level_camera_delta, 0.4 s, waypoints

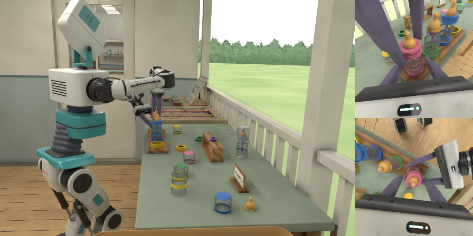R -124 352 1737, 0 100 0, -39 0 92, 78. L -125 427 1737, 67 57 -48, -58 0 -82, 78. Base. Camera 493, 0 21 98, 100 -2 0

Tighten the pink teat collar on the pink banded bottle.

R500506500500500500460 L500500500500500500460 B500500500
